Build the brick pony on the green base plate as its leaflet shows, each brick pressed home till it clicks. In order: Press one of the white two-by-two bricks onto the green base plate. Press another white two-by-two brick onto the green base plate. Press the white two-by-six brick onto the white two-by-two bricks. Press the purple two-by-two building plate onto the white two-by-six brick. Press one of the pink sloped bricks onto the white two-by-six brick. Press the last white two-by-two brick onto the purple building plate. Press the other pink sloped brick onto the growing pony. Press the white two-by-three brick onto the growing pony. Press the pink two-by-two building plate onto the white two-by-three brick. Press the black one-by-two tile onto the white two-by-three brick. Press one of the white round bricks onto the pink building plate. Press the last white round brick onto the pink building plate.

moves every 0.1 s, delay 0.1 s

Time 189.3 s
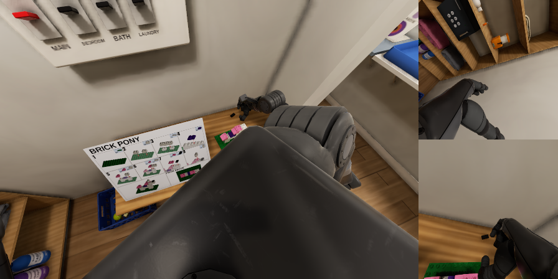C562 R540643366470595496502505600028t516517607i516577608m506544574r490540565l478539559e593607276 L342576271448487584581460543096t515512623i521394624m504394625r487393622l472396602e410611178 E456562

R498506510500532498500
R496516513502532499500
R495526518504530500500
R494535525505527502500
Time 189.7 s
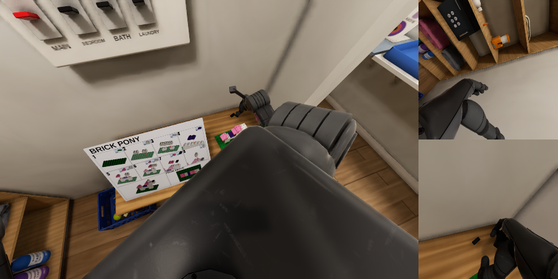C562 R540644372472596508541505591029t516517607i516577608m506544574r490540565l478539559e576619277 L342576271448486584581460543096t515512623i521394624m504394625r487393622l472396602e410611178 E456562

R493538528505523503500e465513511
R494533524505516502500e483505514
R497523517504510501500e491502510
R498512508
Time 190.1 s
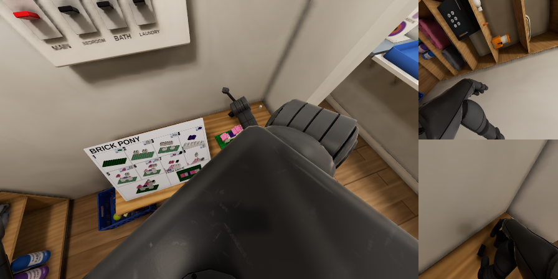C562 R538660383475593525573501569029t516517607i516577608m506544574r490540565l478539559e562625281 L343576271448487584581460543096t515512623i521394624m504394625r487393622l472396602e410611178 E456562

hold
hold
hold
R501510501
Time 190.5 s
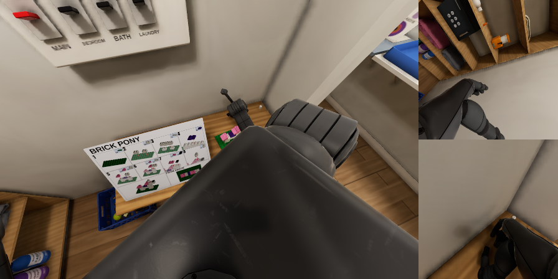C562 R537663386475593528575500566029t516517607i516577608m506544574r490540565l478539559e560625282 L342576271448486584581460543096t515512623i521394624m504394625r487393622l472396602e410611178 E456562

R501519501500499500500
R500522501
R500519500501499500500
R500515500
